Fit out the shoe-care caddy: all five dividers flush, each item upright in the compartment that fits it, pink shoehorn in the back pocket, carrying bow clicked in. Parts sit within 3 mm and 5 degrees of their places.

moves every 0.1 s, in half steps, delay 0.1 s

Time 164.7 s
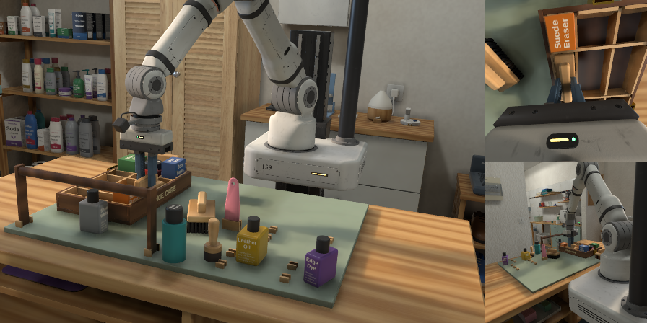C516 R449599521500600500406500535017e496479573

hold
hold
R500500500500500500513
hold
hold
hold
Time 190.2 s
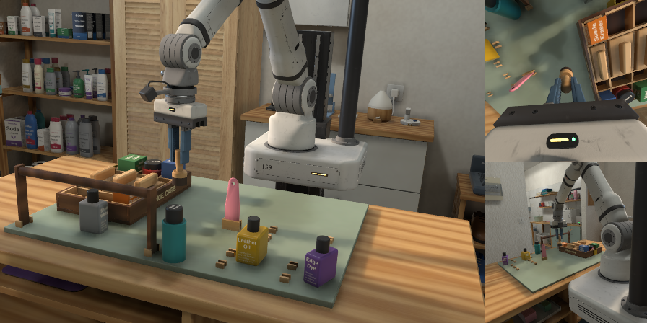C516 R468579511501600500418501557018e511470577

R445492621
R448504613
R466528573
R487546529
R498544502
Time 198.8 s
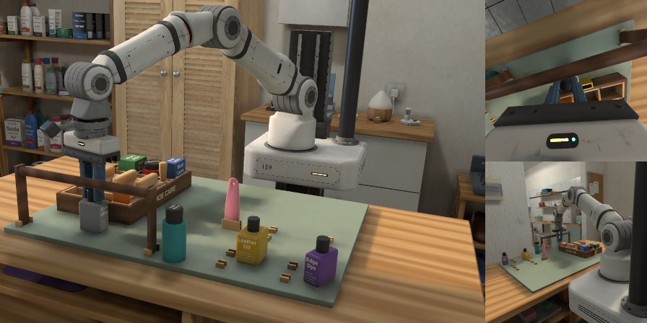C516 R429594484500600500416500554022e485508553

R500418518
R498408546
R499412578500502500500
R498430609
R497452623500502500500
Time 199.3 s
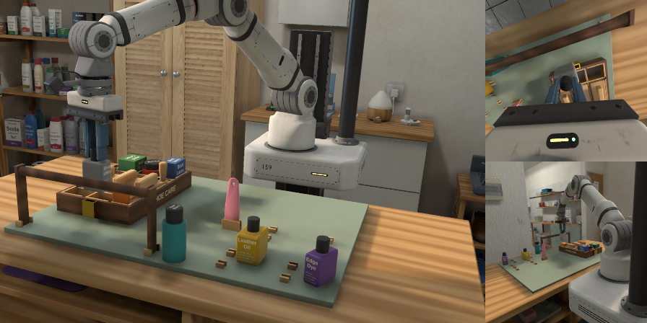C516 R429574495500600500416500554022e488495561

R498478631502504498500
R498492633
R498504633502502500500
R496510633502502500500
R498522631502504500500
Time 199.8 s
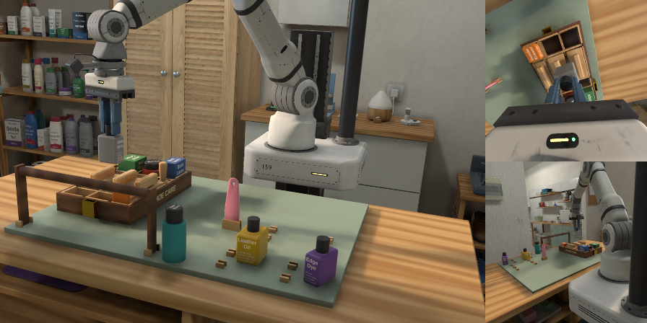C516 R428570528500600500417500556022e493476581

R497532623
R498544585
R500548542
R501540510
R500524502
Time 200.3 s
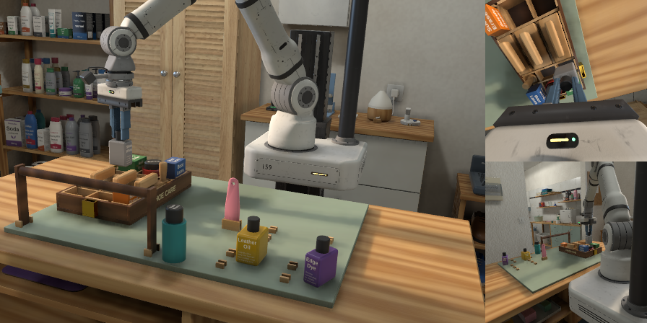C516 R427580549501600501418500557022e494471592

R500508502
R500504502
hold
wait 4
R500500500
R500502500
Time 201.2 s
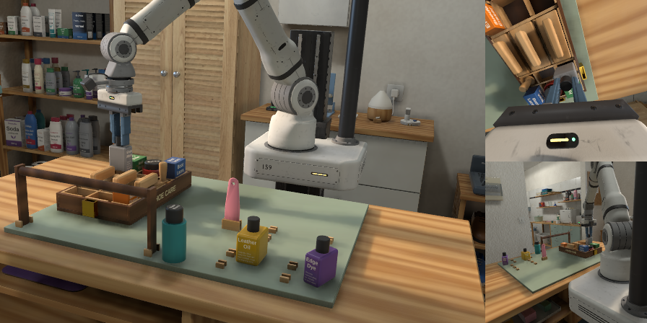C516 R427582549501600501418500557022e493472591

R500506500
R500510500
R500512500
R500512500
R500512500
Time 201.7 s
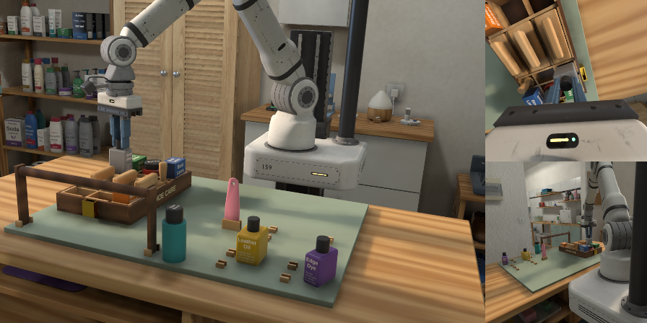C516 R427584549501600501418500557022e492473591

R500510500
R500510500
R500510500
R500512500
R500512500
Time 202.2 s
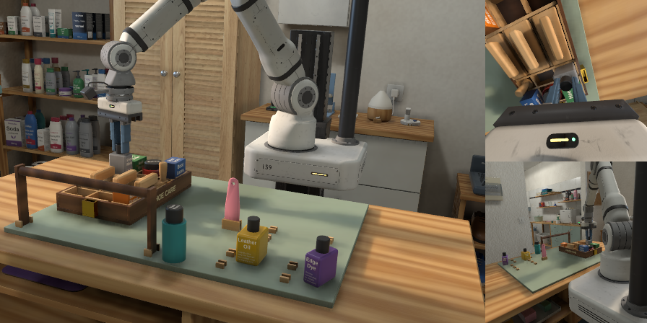C516 R427587549501600501418500557022e491474590

R500512500
R500510500
R500510500500498500500
R502512500
R502512502
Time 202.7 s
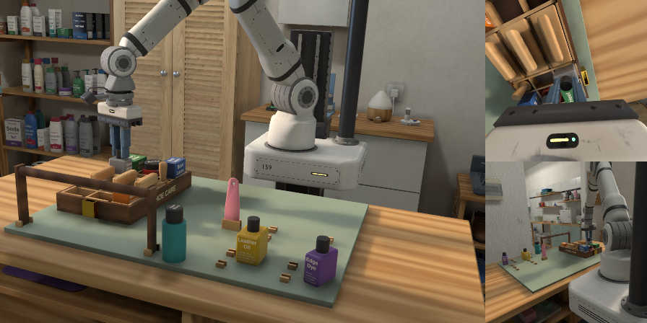C516 R427590549501600501418500557022e489475589

R500508500
R500504500
R500502500
hold
hold
R500500500500500500513
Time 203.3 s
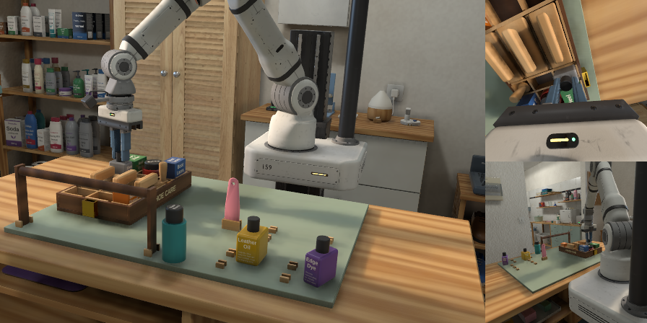C516 R427592549501600500418500557022e489476589

hold
hold
hold
hold
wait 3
R500474502
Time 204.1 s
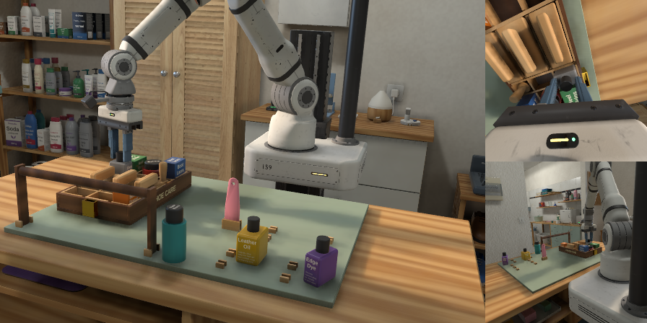C516 R427592549500600501418500557035e489476589

R504450496500498500500
R526440474500492500500
R551452445500482500500
R571470419500474500500
R582486408500470500508
